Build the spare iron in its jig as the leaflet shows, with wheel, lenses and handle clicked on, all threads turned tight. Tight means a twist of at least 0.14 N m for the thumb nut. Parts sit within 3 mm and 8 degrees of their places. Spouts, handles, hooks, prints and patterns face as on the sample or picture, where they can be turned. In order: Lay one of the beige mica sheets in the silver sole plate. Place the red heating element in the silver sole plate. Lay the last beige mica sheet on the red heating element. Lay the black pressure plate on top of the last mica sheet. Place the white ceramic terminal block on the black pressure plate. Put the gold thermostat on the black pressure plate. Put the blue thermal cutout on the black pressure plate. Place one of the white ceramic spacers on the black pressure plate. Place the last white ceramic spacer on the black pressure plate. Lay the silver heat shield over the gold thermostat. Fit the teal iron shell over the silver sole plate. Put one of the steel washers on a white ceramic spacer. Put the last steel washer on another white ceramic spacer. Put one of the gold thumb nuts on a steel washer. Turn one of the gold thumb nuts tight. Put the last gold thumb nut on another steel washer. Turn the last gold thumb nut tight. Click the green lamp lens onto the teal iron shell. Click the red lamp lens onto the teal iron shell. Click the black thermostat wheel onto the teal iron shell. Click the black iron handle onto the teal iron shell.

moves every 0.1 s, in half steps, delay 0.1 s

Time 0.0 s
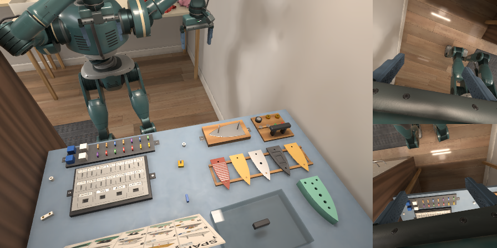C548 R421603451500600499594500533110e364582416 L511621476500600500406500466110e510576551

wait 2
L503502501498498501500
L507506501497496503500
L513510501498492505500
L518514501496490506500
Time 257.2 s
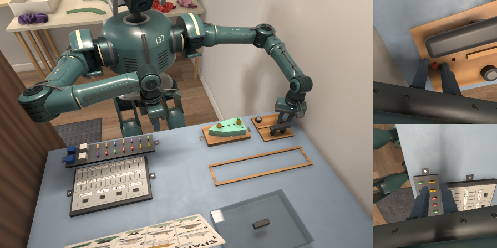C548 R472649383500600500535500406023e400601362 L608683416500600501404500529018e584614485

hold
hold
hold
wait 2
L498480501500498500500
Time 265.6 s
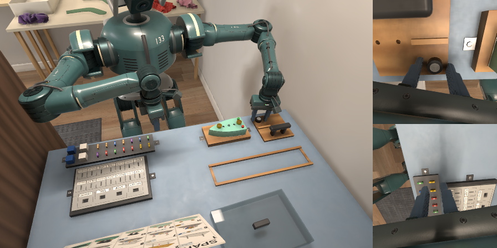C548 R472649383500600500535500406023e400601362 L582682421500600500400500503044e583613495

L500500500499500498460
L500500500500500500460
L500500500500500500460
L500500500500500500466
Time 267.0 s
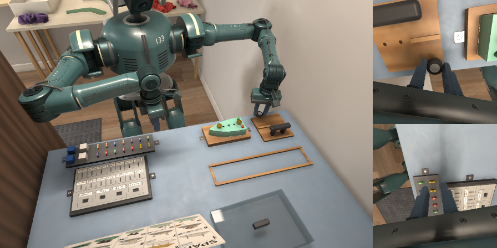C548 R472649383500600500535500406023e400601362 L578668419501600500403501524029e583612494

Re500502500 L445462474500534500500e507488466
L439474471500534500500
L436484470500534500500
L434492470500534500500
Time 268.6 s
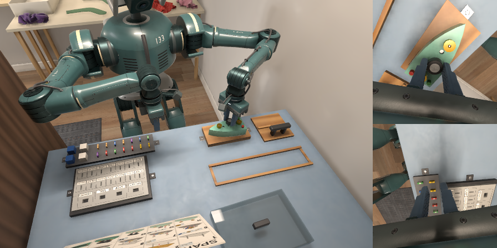C548 R472649383500600500535500406023e400602362 L544667403501600499438501579029e584611467

L502520499
L500516500
L500508500
hold
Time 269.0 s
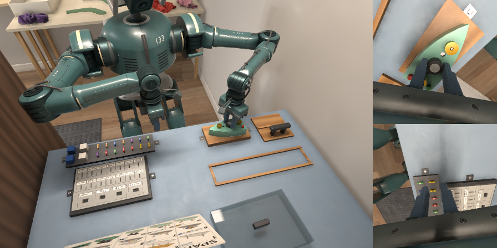C548 R472649383500600500535500406023e400602362 L544670403501600499438501579029e584612467

hold
L500506500
L500508500
L500512500
L500516500
L500518500
L501522502
L501526502503500501500
L500528500
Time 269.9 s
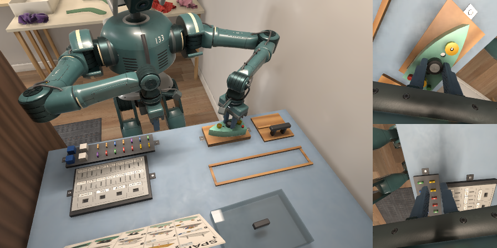C548 R472649383500600499535500406023e400602362 L544670403501600499438501579029e584612467

hold
hold
L501522502
L501516502
L501510502
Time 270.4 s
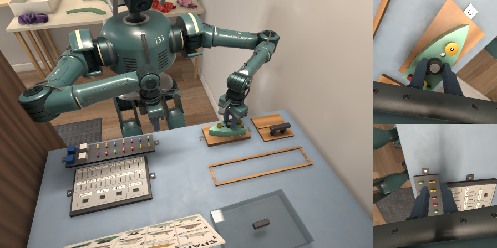C548 R472649383500600499535500406023e400602362 L544670403501600499438501579029e584613467

L501506502
hold
hold
L500502500
L501498502
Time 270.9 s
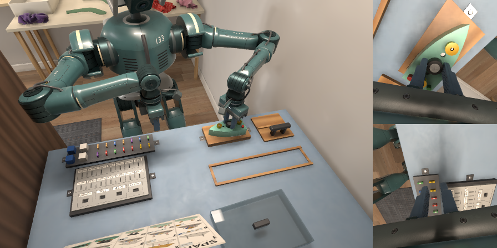C548 R472649383500600500535500406023e400602362 L544670403500600500438500579029e584613467

L501494502
L500490500
hold
hold
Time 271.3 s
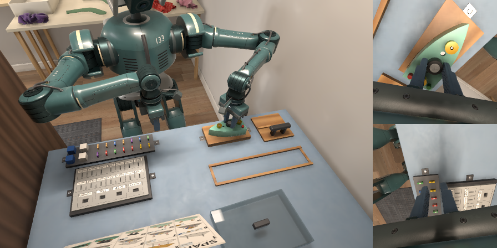C548 R472649383500600500535500406023e400602362 L544670403500600500438500579029e584612467

hold
L500502500
L500506500
L500506500
hold
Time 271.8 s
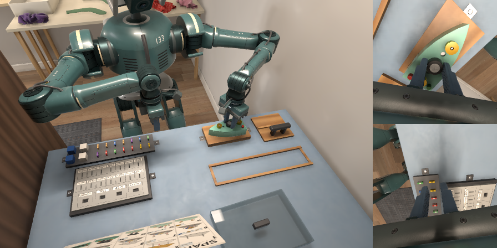C548 R472649383500600500535500406023e400602362 L544670403500600500438500579029e584613467

hold
hold
L500500500500500500511
hold
hold
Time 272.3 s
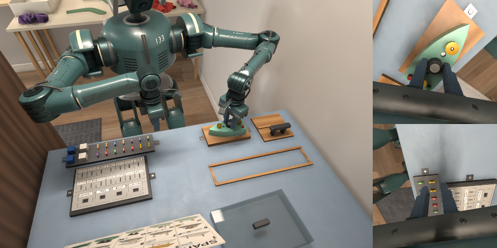C548 R472649383500600500535500406023e400602362 L544670403500600500438500579038e584613467

hold
L501488502
L503464501500502500500
L528454498500510500500
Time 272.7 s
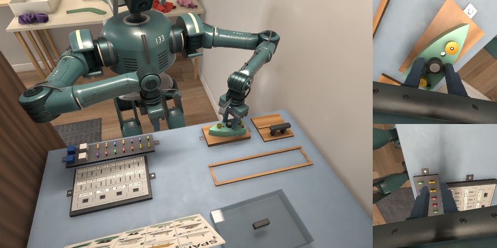C548 R472649383500600500535500406023e400602362 L545668403500600500439500579040e584612467

L569462497500518500503
L596480499500522500500
L606494496500524500500
L609504495500524500500
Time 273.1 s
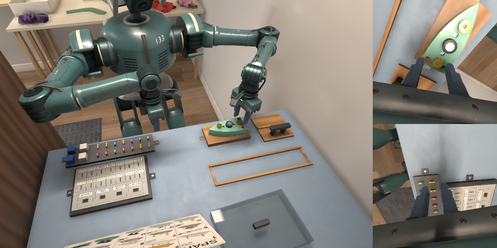C548 R472649383500600500535500406023e400602362 L561661402500600500450500587043e585611474

L609506495499526498500e502496519
L610506496499526498500e502496510
L608506497499524498500e503500501
L595508497499522498500e502502495
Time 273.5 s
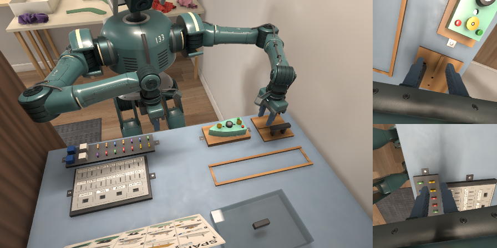C548 R472649383500600500535500406023e400602362 L588663402500600500469500595043e585610477

L573504496499518498500e500500491
L543502498499510498500e500500491
L517500499e500500496
Le499500498
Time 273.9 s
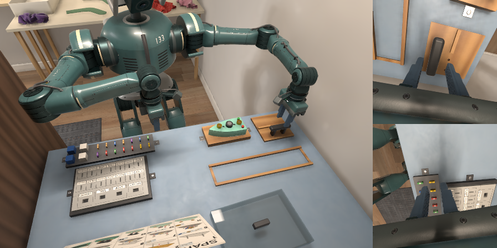C548 R472649383500600500535500406023e400602362 L599663402500600500478500597043e585610475

L499500498
hold
hold
L497516499
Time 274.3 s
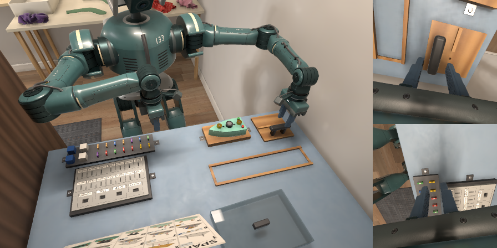C548 R472649383500600500535500406023e400602362 L599663402501600500477500597043e585610475

L496534500502500499500
L496544502
L498546501
L500536500
